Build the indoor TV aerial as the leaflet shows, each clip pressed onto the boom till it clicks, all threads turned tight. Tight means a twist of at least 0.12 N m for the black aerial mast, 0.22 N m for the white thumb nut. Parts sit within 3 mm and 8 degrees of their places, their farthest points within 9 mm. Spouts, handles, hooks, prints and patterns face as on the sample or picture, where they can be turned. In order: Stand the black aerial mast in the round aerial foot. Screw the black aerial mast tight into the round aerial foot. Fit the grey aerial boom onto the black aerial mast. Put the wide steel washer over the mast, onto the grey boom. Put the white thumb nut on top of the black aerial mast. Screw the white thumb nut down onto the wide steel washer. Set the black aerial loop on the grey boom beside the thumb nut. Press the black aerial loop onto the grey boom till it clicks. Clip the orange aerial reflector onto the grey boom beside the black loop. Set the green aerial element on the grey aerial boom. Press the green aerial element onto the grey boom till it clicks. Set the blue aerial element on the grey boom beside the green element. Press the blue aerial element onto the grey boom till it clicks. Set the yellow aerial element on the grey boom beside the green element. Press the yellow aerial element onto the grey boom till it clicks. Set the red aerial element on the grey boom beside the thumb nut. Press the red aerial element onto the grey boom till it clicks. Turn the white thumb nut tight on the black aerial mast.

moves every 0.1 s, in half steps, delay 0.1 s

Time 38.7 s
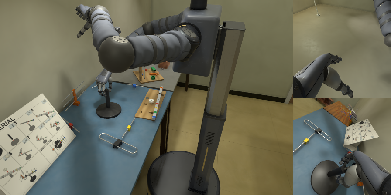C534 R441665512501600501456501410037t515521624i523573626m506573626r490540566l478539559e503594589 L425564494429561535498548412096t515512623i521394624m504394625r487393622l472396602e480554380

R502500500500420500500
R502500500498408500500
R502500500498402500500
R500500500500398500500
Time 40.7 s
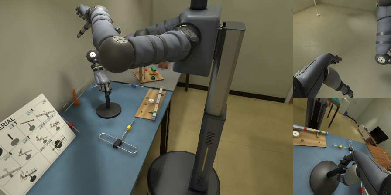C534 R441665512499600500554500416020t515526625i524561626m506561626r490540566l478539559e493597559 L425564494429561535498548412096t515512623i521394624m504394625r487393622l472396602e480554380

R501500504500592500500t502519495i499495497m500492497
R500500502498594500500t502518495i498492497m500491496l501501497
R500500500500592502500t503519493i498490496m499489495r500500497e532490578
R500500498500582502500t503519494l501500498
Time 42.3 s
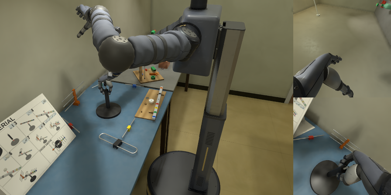C534 R440665513500600499409501542017t515529624i524561625m506560625r490542556l478542551e506613574 L425564494429561535498548412096t515512623i521394624m504394625r487393622l472396602e480554380

R502500502502612498500t500499500i500501500m500501500r500499501e459472403
R502498502502584500500t500498500i500502500m500502500e469470428
R502498502502540500500t500497500i500503500m500503500
Rt501497500i500504500m500503500
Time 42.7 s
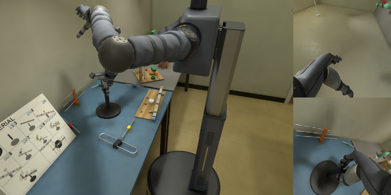C534 R440665513500600499456500590021t515527624i524563625m506563625r490541557l478542551e500611556 L425564494429561535498548412096t515512623i521394624m504394625r487393622l472396602e480554380

R502500502t501493500i500508500m500510500r500500502l500499502
R500500500500472500500t500495500i500508500l500499503
R500500498500426500500r500499506l501498506
R500500500500398500500r500499504l501499504e509480600
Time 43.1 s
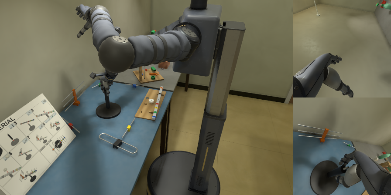C534 R440665512500600499444500583035t515521624i524571625m506572625r490541559l478541553e500611557 L425564494429561535498548412096t515512623i521394624m504394625r487393622l472396602e480554380

R500500502500390500500l500500502
R502500502500388500500r500500502l500500502e515462601
R504500499500386498500r500500502
R502500500498390498500t500501500r500500502e515454577
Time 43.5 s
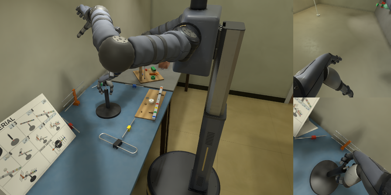C534 R440665513500600501401500516037t515520624i524573625m506573625r490540563l478540557e502605577 L425564494429561535498548412096t515512623i521394624m504394625r487393622l472396602e480554380

R502500500498394498500r500500502l500500501
R500498500498404500500r500500502
R498498500498424500500e490446518
R498498500498438500500l501499501
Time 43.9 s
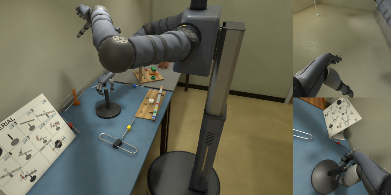C534 R441666512501600501417501445037t515521624i524573625m506573625r490540566l478540558e504595589 L425564494429561535498548412096t515512623i521394624m504394625r487393622l472396602e480554380

R498498500498442500500
R498498500498444500500
R500498502500444500500
R500498500500442500500e504536485
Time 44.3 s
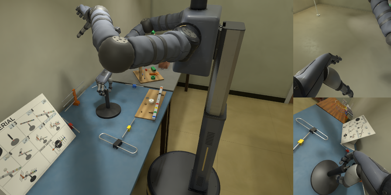C534 R441665513500600501446501416036t515521624i524573625m506573625r490540566l479539559e501588589 L425564494429561535498548412096t515512623i521394624m504394625r487393622l472396602e480554380

R502500500498440500500e504556475
R502500500500430498500e501562455
R502500502500414500500
R502500500500402500500
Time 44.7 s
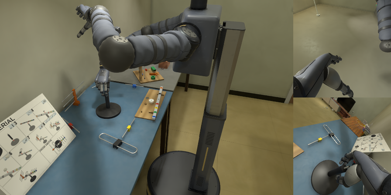C534 R441665513501600501492501400036t515521624i524573625m506573625r490540566l479539559e502598583 L425564494429561535498548412096t515512623i521394624m504394625r487393622l472396602e480554380

R500500498500402500500
R500500498500410500500
R500498500500444500500
hold
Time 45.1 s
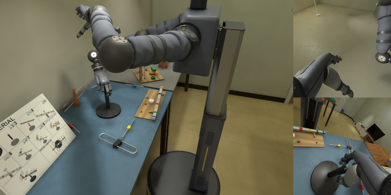C534 R441665512501600499556499417036t515521624i524573625m506573625r490540566l479539559e494598561 L425565494429561535498548412096t515512623i521394624m504394625r487393622l472396602e480554380

hold
hold
hold
hold
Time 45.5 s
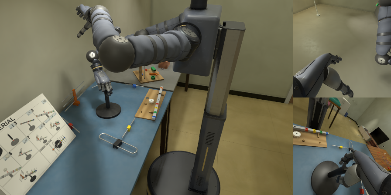C534 R441665513500600500558500419036t515521624i524573625m506573625r490540566l479539559e493597557 L425564495429561535498548412096t515512623i521394624m504394625r487393622l472396602e480554380

hold
R500500498
hold
hold
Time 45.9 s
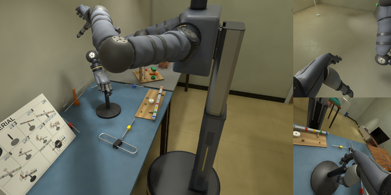C534 R441665512500600500558500419036t515521624i524573625m506573625r490540566l479539559e493597557 L425564494429561535498548412096t515512623i521394624m504394625r487393622l472396602e480554380

hold
hold
R498500498500496502500t500505500i500495500m500495500
R495498497500492502500
R498498498t500505500m500495500
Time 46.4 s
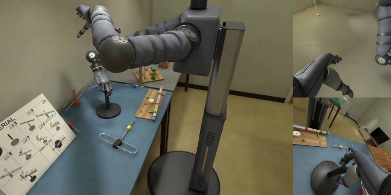C534 R441665512500600500559500419035t515522624i524572625m506572625r490540566l479539559e493597557 L425564494429561535498548412096t515512623i521394624m504394625r487393622l472396602e480554380

Rt500504500i500495500m500495500
Rt500504500m500495500
Rt500504500i500495500m500495500
Rt499500500i500495500m500495500
